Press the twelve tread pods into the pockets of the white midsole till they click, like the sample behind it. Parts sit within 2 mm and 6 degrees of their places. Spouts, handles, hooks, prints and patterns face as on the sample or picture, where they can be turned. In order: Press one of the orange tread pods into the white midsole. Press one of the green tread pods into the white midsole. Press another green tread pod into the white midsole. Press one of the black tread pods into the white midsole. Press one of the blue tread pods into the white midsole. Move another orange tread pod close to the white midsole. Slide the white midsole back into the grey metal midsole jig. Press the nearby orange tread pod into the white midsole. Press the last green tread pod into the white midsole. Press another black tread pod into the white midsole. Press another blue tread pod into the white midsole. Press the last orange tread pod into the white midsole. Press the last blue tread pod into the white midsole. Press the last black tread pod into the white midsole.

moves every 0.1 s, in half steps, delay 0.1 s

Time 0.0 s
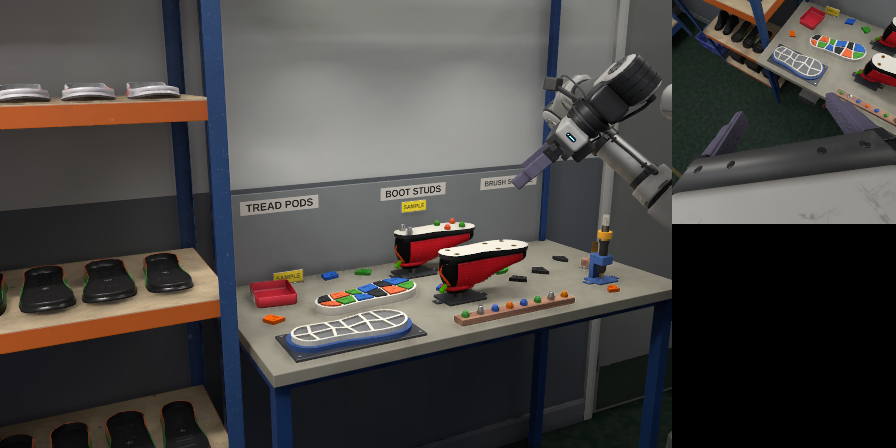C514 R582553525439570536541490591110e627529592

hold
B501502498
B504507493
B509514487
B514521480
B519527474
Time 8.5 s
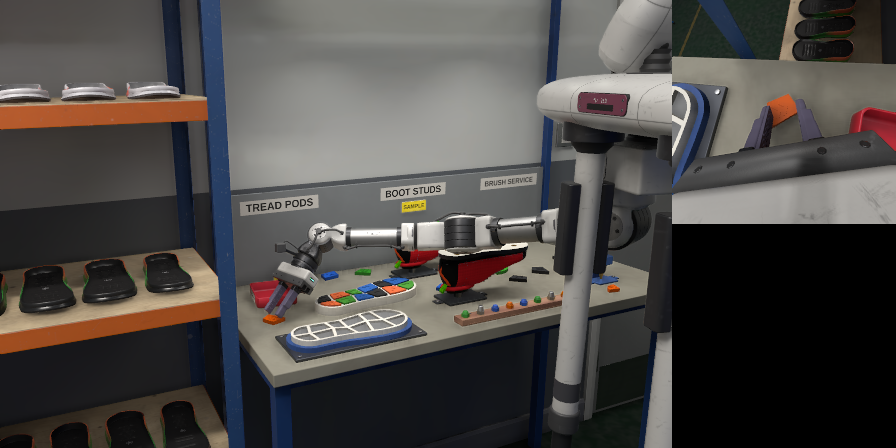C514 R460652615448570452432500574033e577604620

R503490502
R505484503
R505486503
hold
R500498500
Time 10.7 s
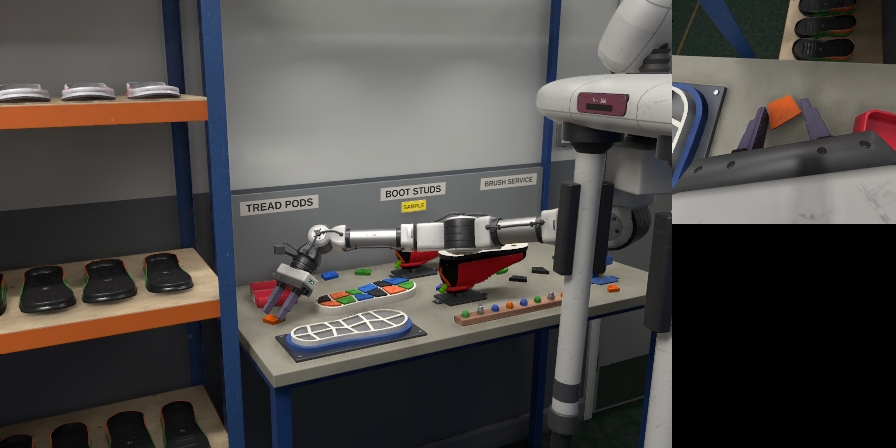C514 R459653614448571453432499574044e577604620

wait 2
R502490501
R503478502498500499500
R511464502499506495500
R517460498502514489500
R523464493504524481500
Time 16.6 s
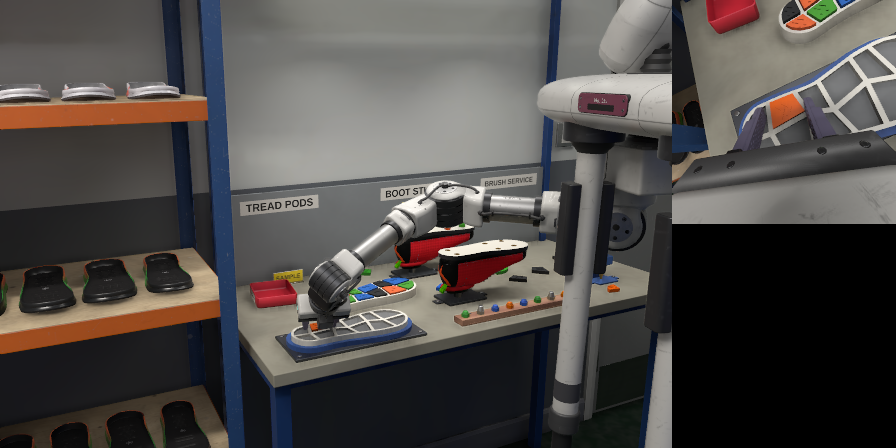C514 R490647585489569571599499517053e562580598

R507478504
R509460519
R513454540498502503500
R521458570499502506500
R525466596500502512500
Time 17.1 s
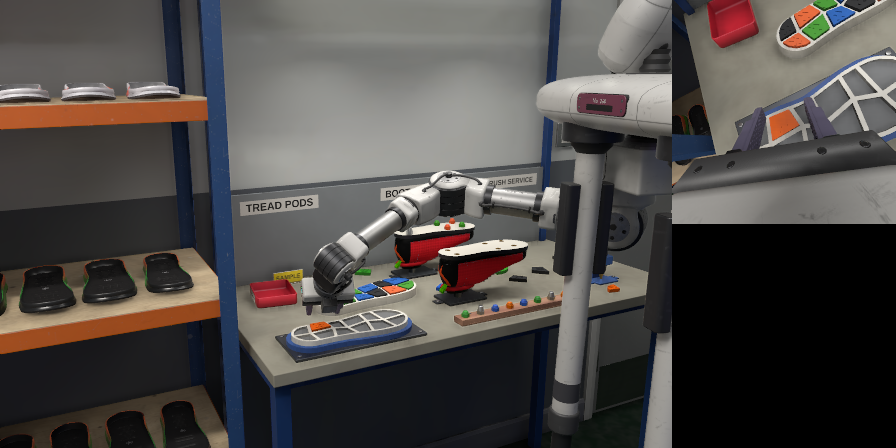C514 R493639591488571570599501516054e565575604

R528472614500504516500
R531478622501508519500
R530482627503510518500
R529486628505510515500
R530488631506512510500
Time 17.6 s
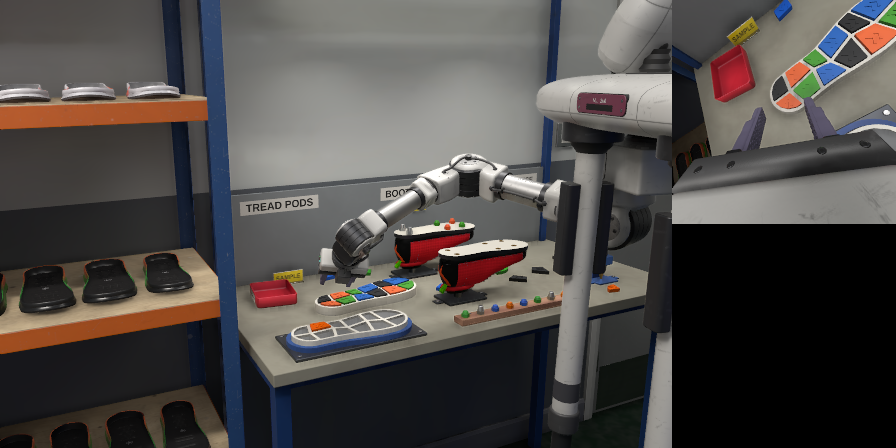C514 R500633621482567572598516510054e581568626

R530492631506516506500
R531498629504518500500e544490532
R531500629502520497500e536496526
R531502629500520493500
R531506629497522489500
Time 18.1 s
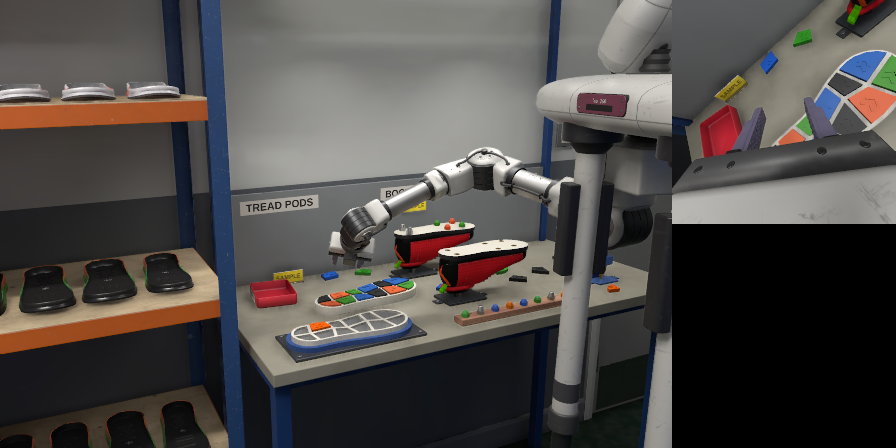C514 R508632655492565576598517496054e594566637

R530512624495522488500
R529516621494522487500
R529518617491522488500
R527524613491520488500
R524532602493514492500
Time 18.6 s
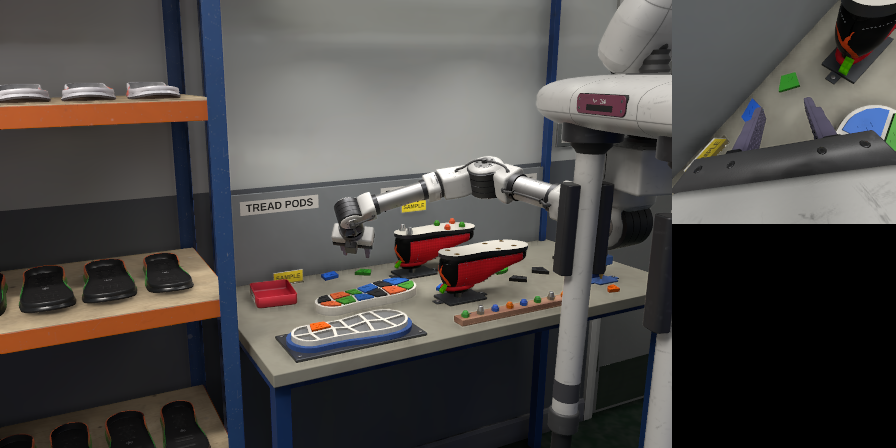C514 R516635687514569571597506475054e595572639

R522540589495510493500
R516544567498506496500
R510542546
R505532524500500500500
R503520511
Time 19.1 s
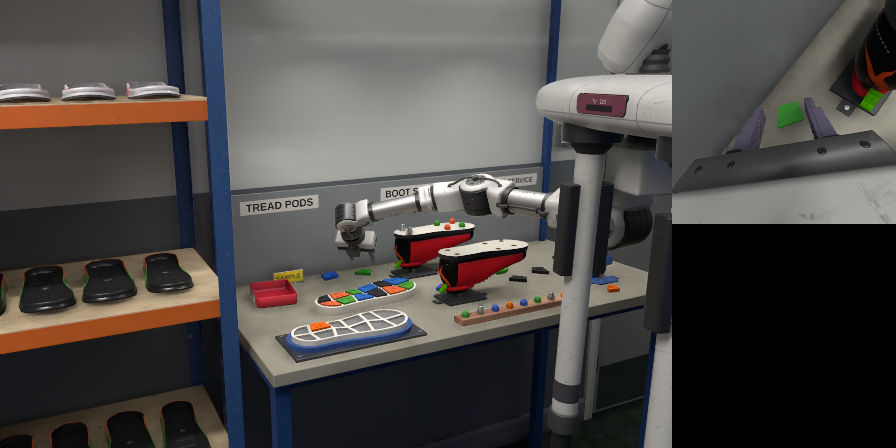C514 R521646706522571567595500469054e591583636

R500508504
hold
hold
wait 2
R501510498
R503518499
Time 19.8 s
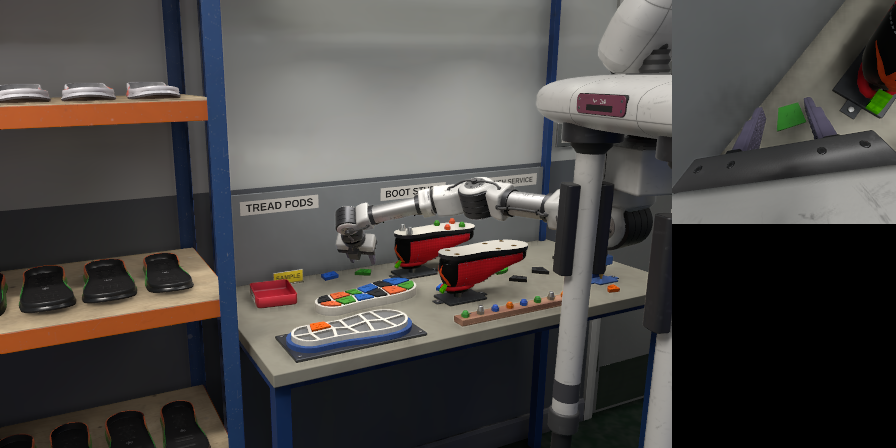C514 R521647706522571567595500469054e590584636

R504526500
R505526503
R505522503
R502514504
hold
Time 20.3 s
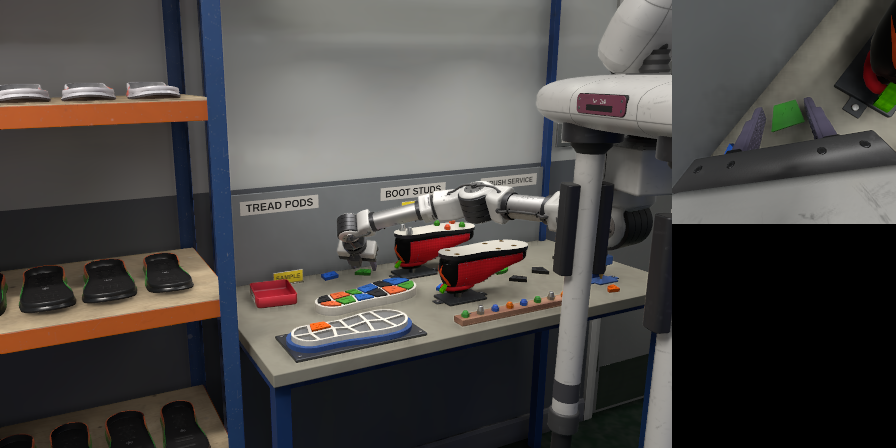C514 R522653707522571567595500469054e590587636

R500502500
hold
R500500500501500498474
hold
R500502500500500500500
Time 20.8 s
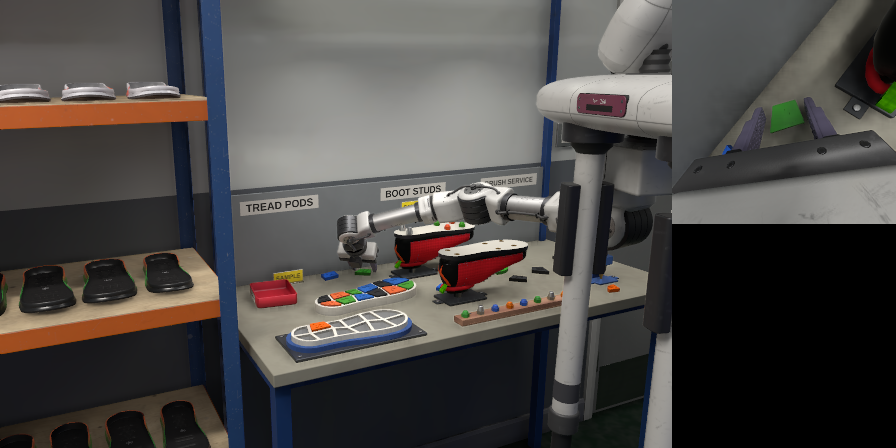C514 R522654707523570567595500469054e590588636

hold
hold
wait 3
R498490499
R499476495
R495458481498496499500
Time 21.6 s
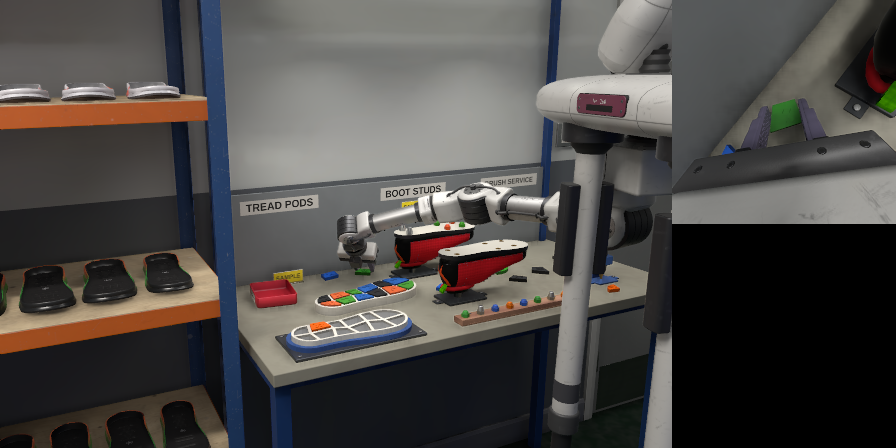C514 R522653707522570567595500469039e590588636

R492446465495492497500
R486442445490482497500
R484448433485470494500
R483460425482458492500
R483470425483448493500
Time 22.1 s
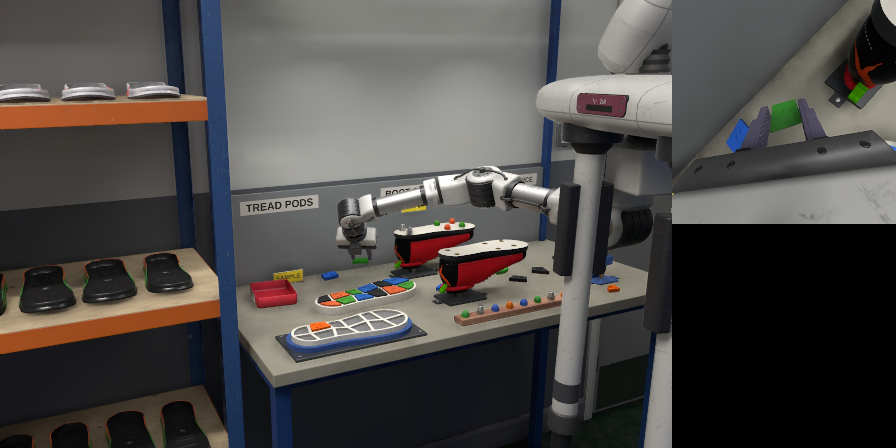C514 R520641696516574565598496481039e596577640

R484478428489442491500
R485484431493438492500
R484488433501436491500
R486490434505438491500
R486490434512438491500e531468507
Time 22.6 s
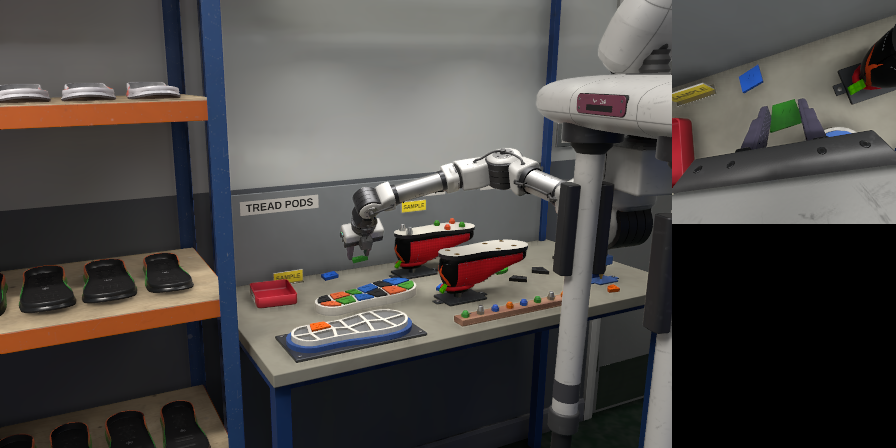C514 R516635678489579560594488533039e609567646

R486492434517440491500e524468502
R486494434520442489500e515468497
R486494434524444486500
R484496433524446479500
R485496431522448474500e491488492
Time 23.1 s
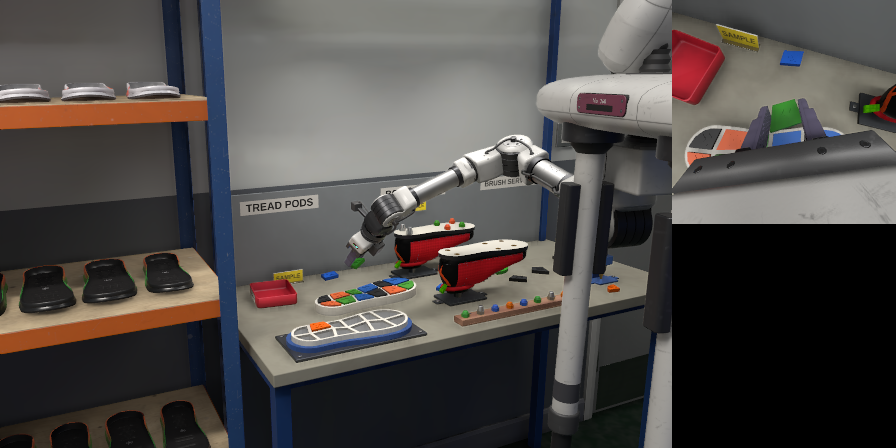C514 R512632661464572560563471572039e615559646

R486496434520450470500e489498496
R487498435516450468500e483498493
R486498436511450465500e482506494
R486500436508452463500e482502492
R487500439506452462500e476492486
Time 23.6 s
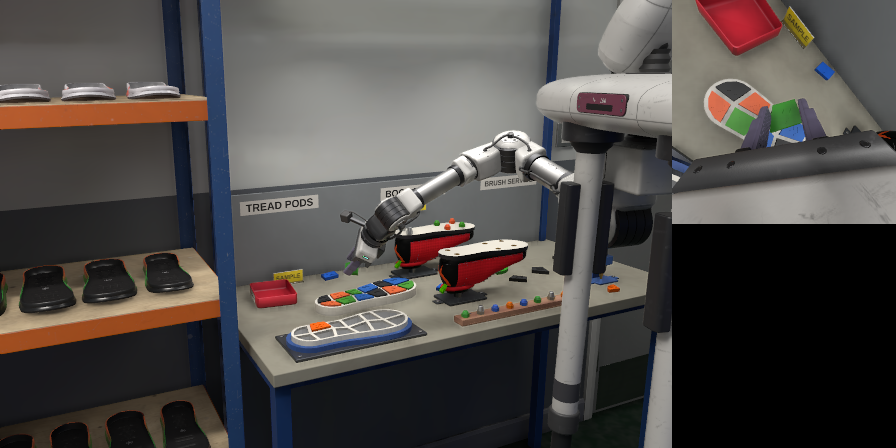C514 R508632643457574552514448584039e611557644

R487500439503450463500
R486500441499450462500
R487502444493452464500
R488502445491450464500
R490504446487450467500
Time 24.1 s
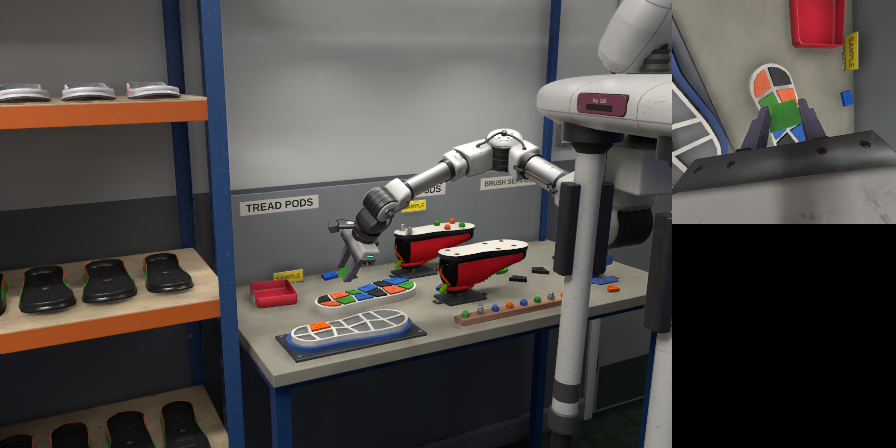C514 R505632628464587535460452578039e605555640

R489504447484450468500
R488504449482448471500
R488506449478448473500
R490506450475448476500
R491506453471450478500
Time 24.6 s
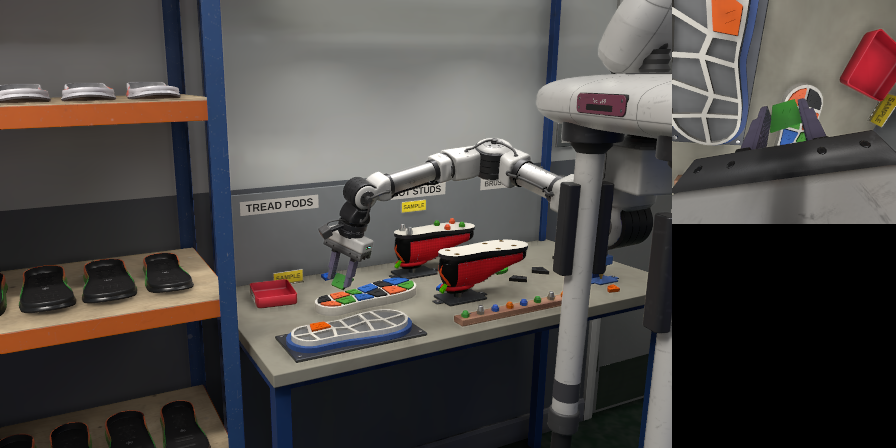C514 R502633614480598508419479555039e597561638

R489506452467450481500
R490508450466448483500
R492508451462448485500
R490508450459452490500
R489510447456454493500
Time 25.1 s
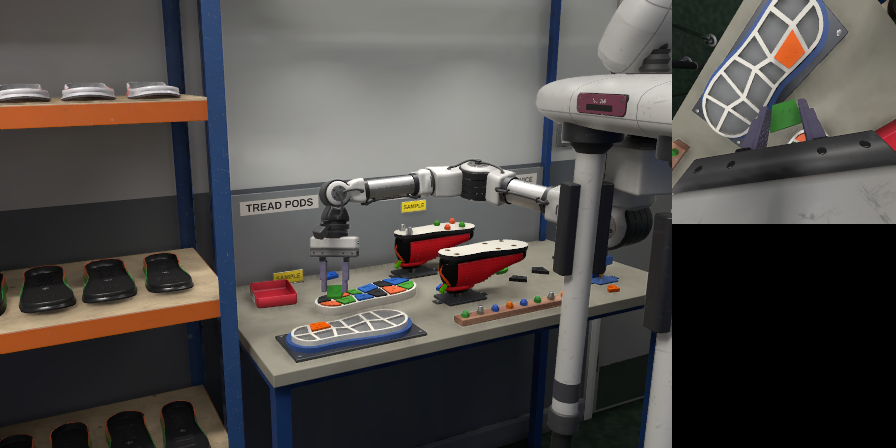C514 R499634601501596473401505514039e587575633

R489512443456456495500e449548452
R488512437455458497500e448544439
R486514429458464501500
R486520425464472502500
R489522431476482502500
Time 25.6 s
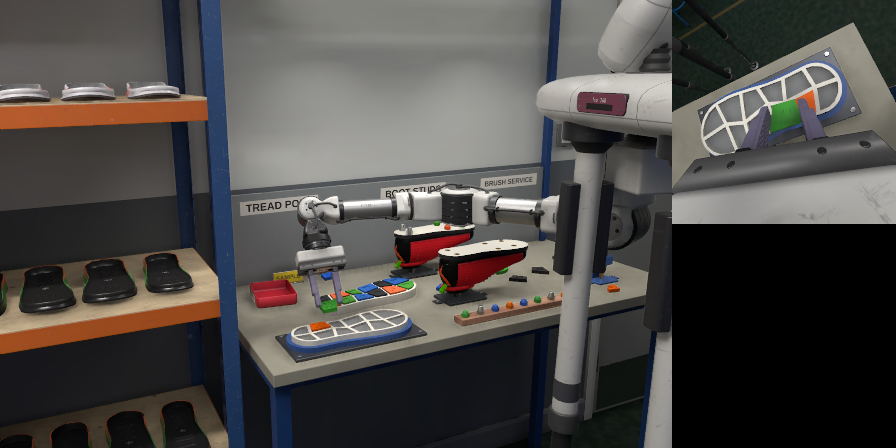C514 R496637586520579442404506474039e573587619

R491522444486490501500
R493518464
R497514482
R499508495499500502500
R501502498
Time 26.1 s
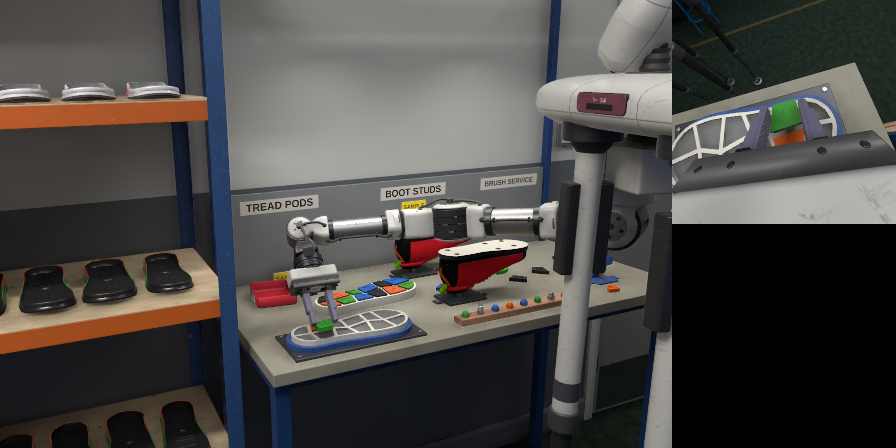C514 R494642573525571434406501465039e568593610

hold
hold
hold
R502506501500498500500
R503510502500496500500
R503516502
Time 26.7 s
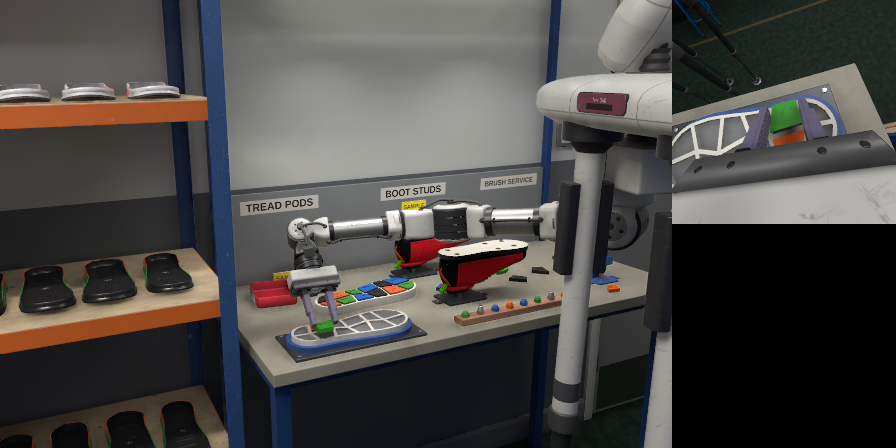C514 R494642573525571434407500464039e569594611

R502516501
R500514500
R500512500
R500514500
R500518500
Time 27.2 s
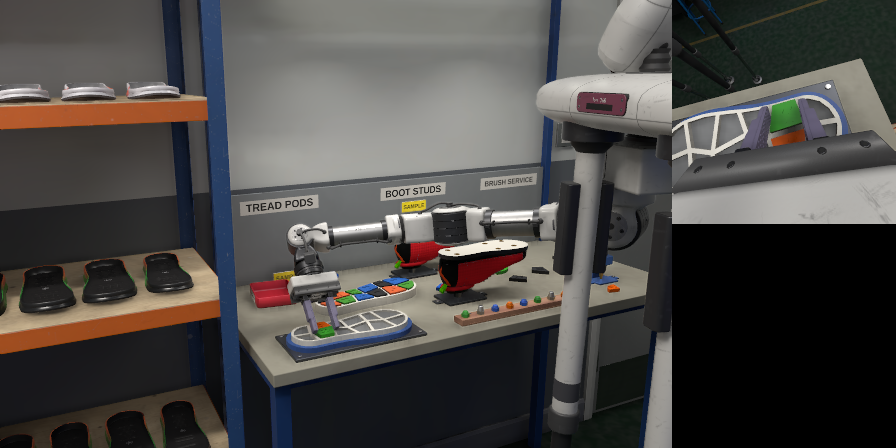C514 R494646574526571434407500463039e568596610

R500522500
R500530500
R500536500
R500540500503500499500
hold
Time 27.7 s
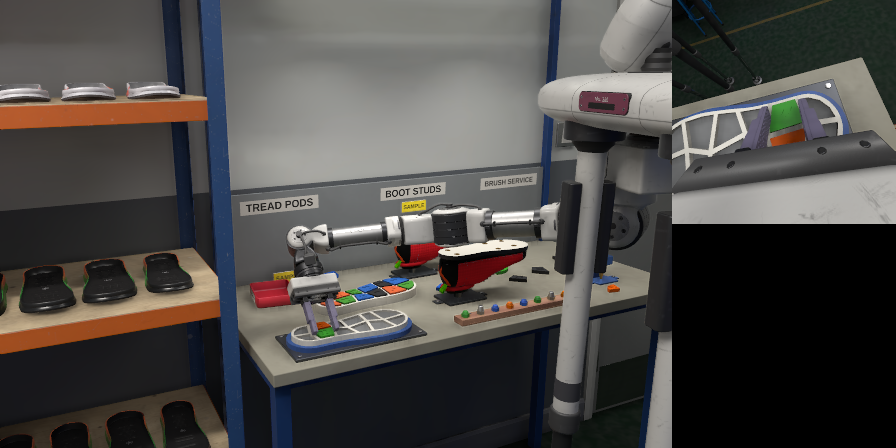C514 R494647574526570433407500463039e567596608

R500542500504500500511
hold
hold
hold
hold
hold
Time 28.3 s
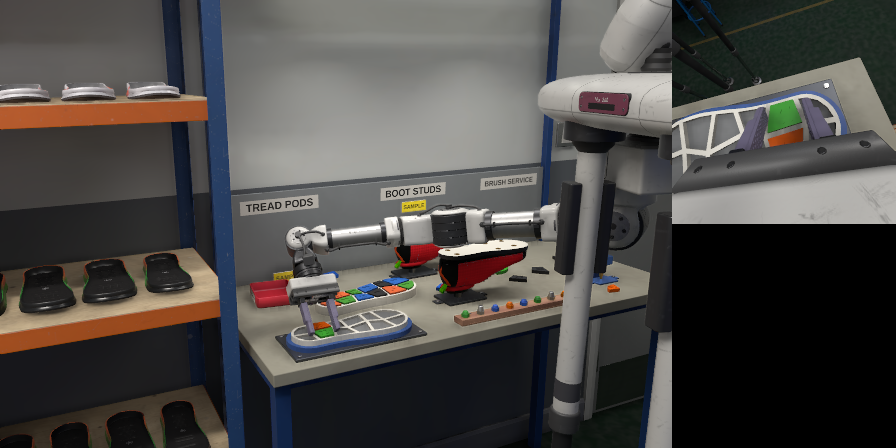C514 R493647573527570433407500463049e567596607

hold
hold
R506520501
R506502501
R505490503
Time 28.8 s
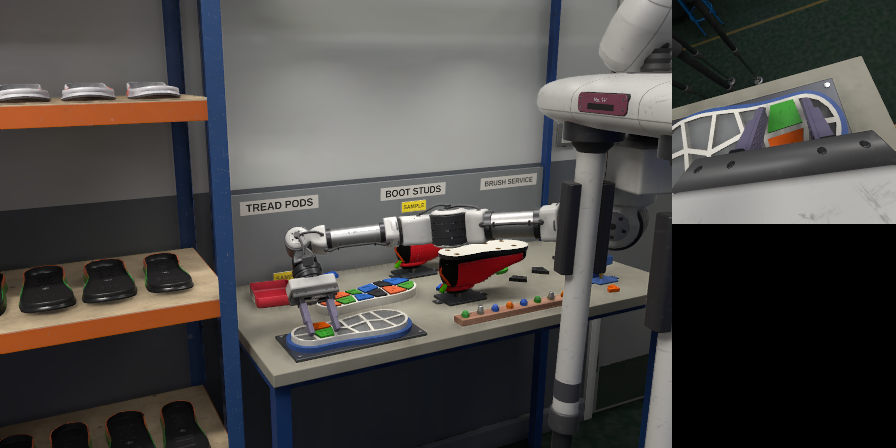C514 R494647573527570434407501463050e567596606

R507478508
R511464525501500503500
R520458544502502504500
R534458564507502508500
R548460577511502513497
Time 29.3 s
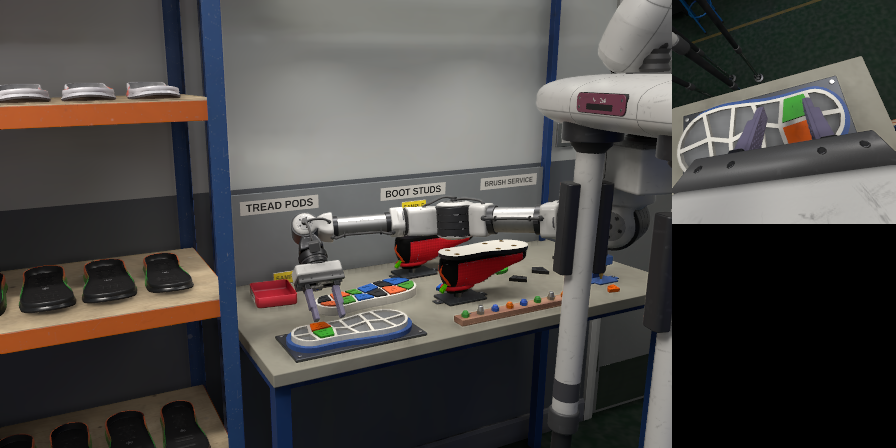C514 R497640580525572435407500464050e571593615

R557462584516504516500
R559466585520506521500e600458595
R557468584526508527500e606454588
R557470582529508529500
R556470579532508533500
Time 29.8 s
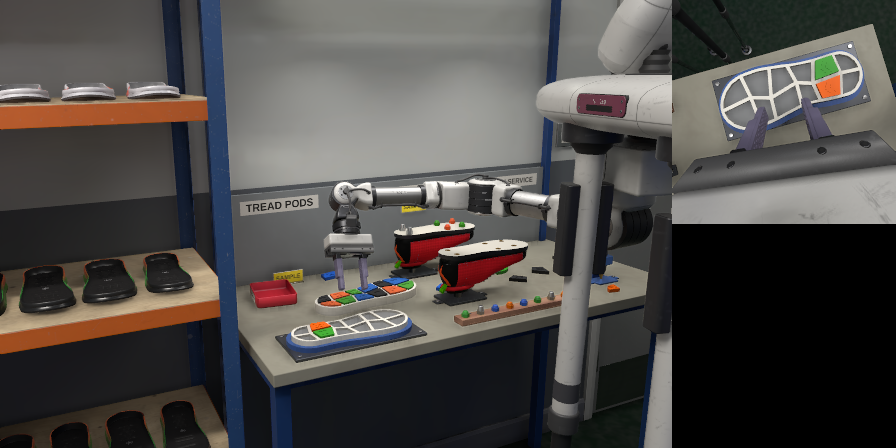C514 R512630601506586449406488468047e594584639

R555474576534508536500
R555474576538510538500
R556474574541510538500
R557476577541510538500
R558476580539510537500
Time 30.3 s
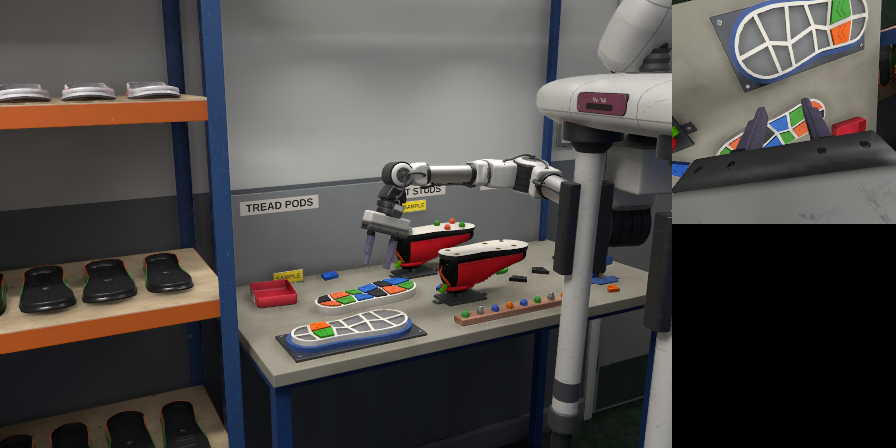C514 R526623621473594481411468468047e626573653

R560476584540510535500
R563476586541510533500
R566476589542512531500
R568476593539512528500
R571476597538510522500
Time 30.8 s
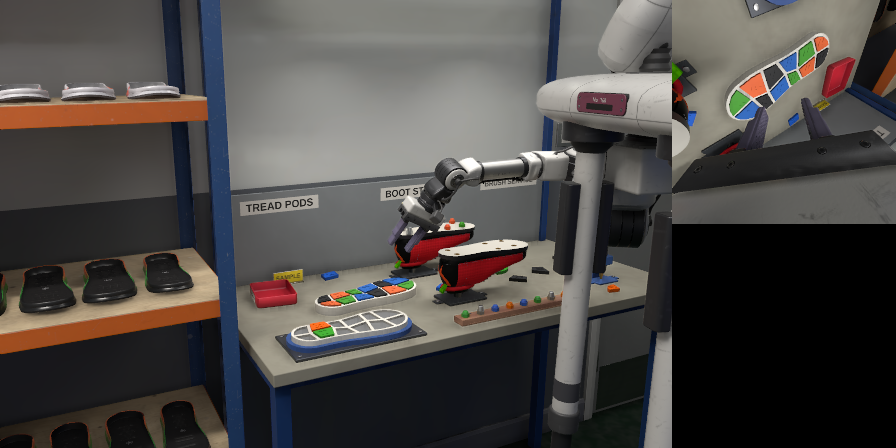C514 R543617644445581519420454462047e659568653

R573476601535510516500
R576476604530512508500
R578476608525512501500
R579478611520510493500
R579478611514510487500
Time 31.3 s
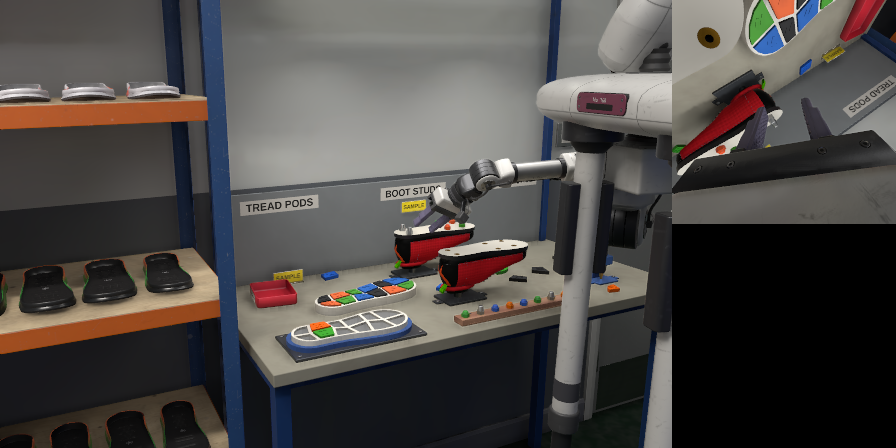C514 R562611670441568545420459457047e685567645

R580480609507510483500e531472474
R578480608502510480500e518472481
R576482607500510477500e505470487
R576482607496510475500e494472494
R576486604492508474500
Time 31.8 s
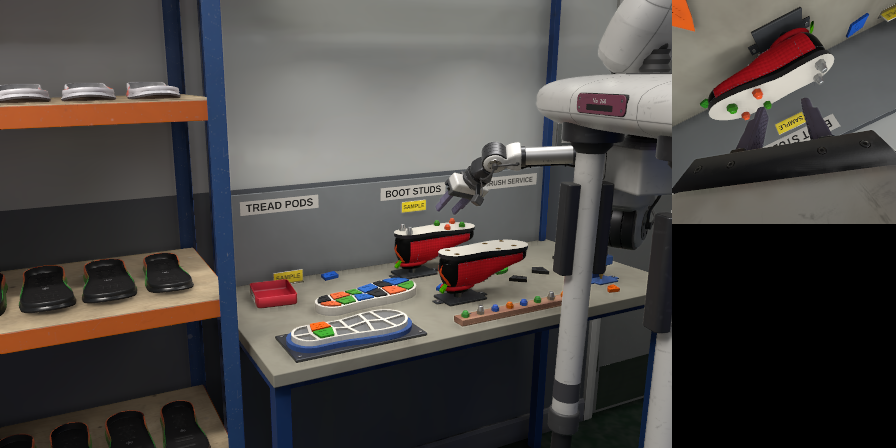C514 R583606699457574552411475462047e692560639

R574492603489508475500
R572500602488508477500
R570508601488506477500
R567520599489506480500
R564534597490506482500
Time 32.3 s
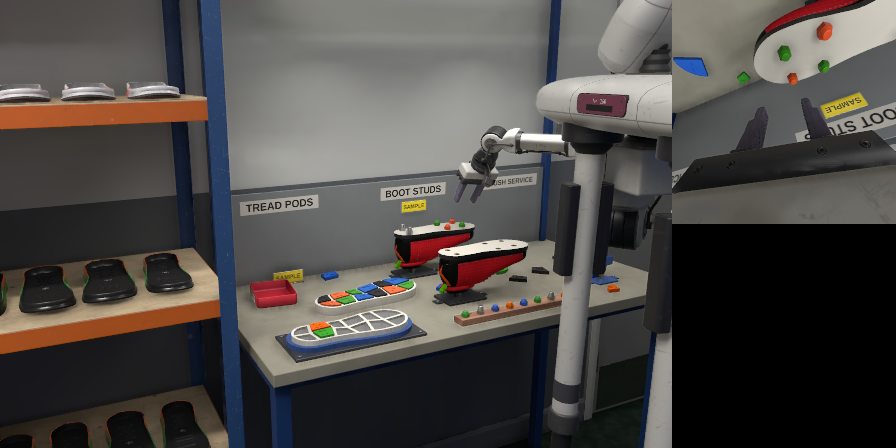C514 R602605725477586545405491469047e686558642

R557554593490506485500
R549572587491504488500
R536592577494502490500
R526604566495502493500
R516610551
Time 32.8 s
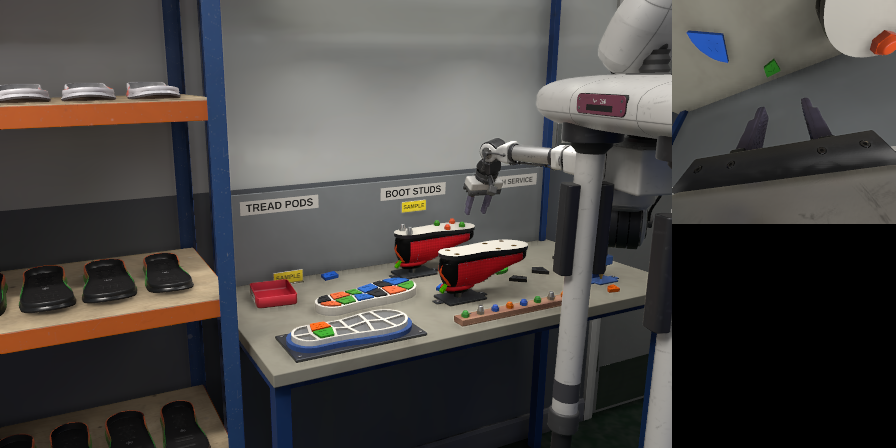C514 R614623747488592538404499473047e672567650

R510608538499502497500
R503590527
R497570517
R497542510
R497524505
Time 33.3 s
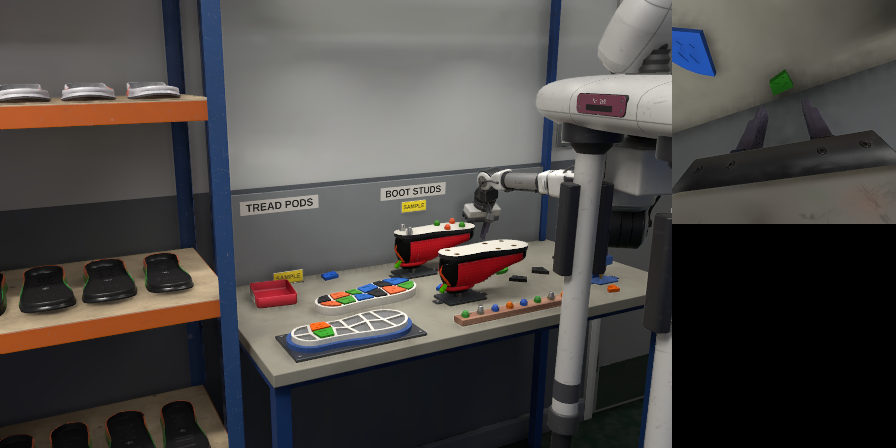C514 R616645755490593536404500474047e662582654

hold
hold
hold
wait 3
R501510503500502500500
R501520503
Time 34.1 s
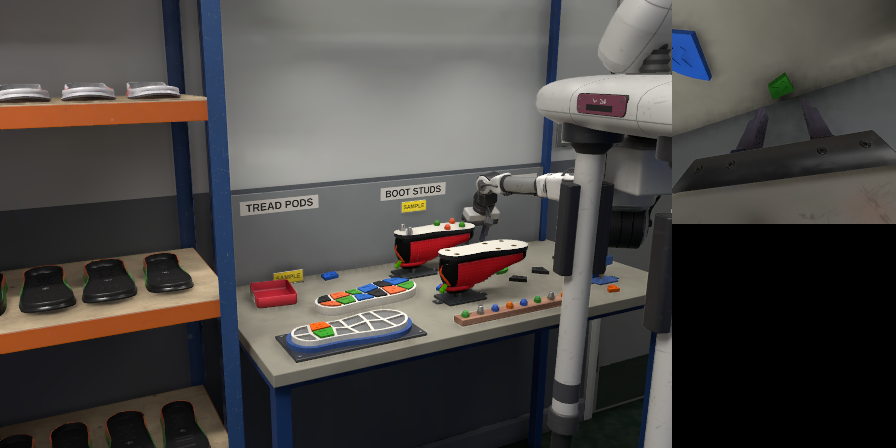C514 R616647756490592537403500474047e661584654

R500528504498502499500
R498530503498502499500
R496524502
R501516503
R501506503
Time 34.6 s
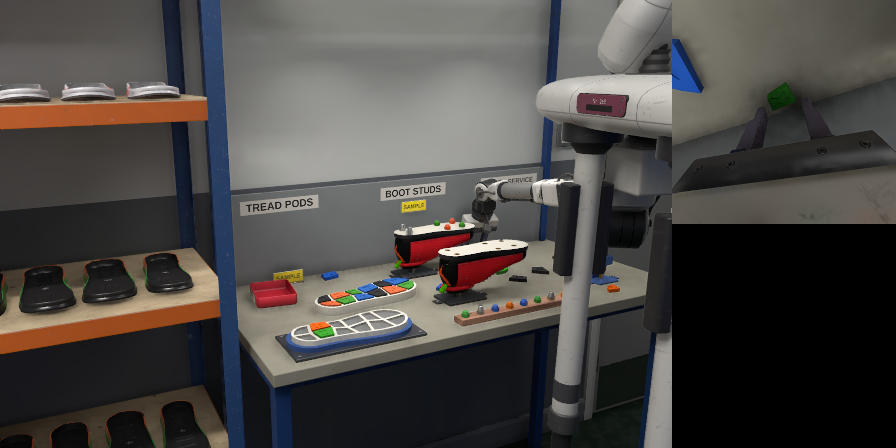C514 R616654757491593536403500476047e658587654

hold
hold
R500500500500500500476
hold
R500502500
hold
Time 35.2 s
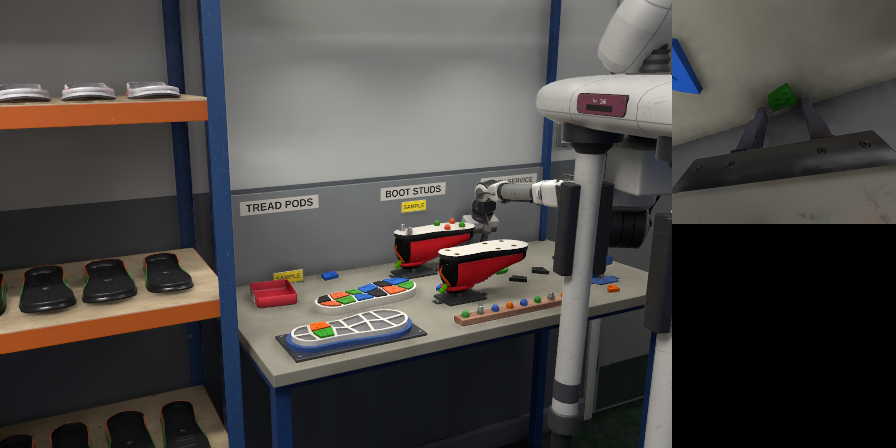C514 R616654757491593536403500476047e658588654

hold
hold
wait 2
R501490498
R500476496
R501450491
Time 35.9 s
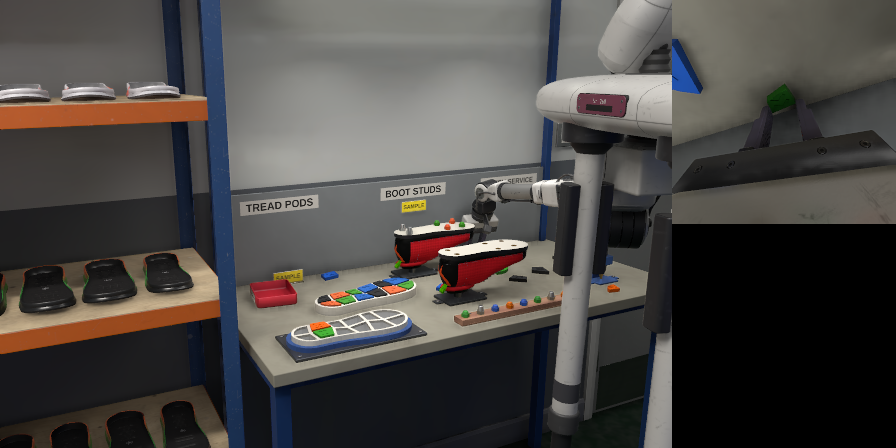C514 R616653757491593536403500476033e658587654

R499430486503502499500
R499410478504506498500
R495398469505510499500
R489388459508514498500
R484390449513518498500
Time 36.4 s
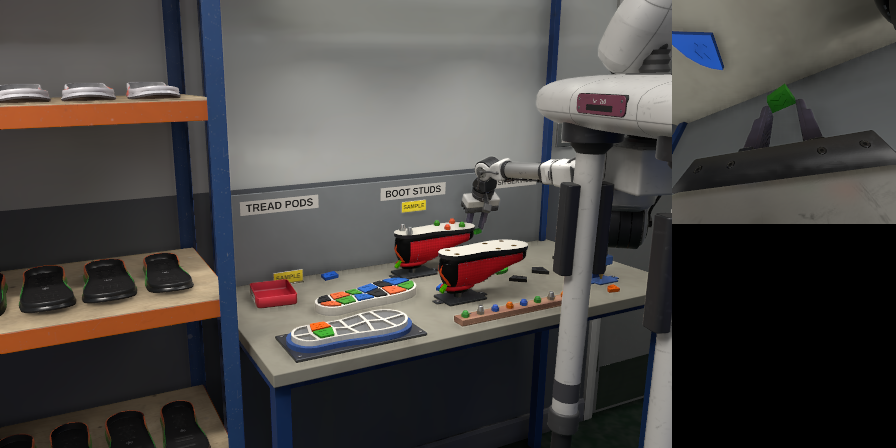C514 R615632751494591540402502481033e666575653

R475398439516522500500
R467412430519524504500
R454430420521526508500e525438473
R445450412521526512500e523474484
R438470408520524517500e518488490
